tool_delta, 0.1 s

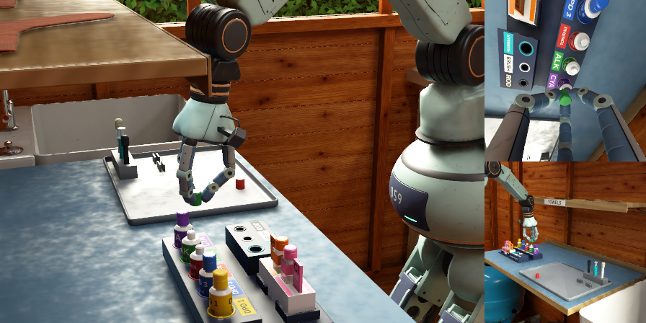R -77 380 987, -16 99 -4, -98 -16 -6, 14, tips 0 -15 147, 13 7 147, -13 7 146. Base. Camera 512, 0 32 95, 100 1 0

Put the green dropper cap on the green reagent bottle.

R531505509500501500486t500510495i487492493m510494494 B500500500
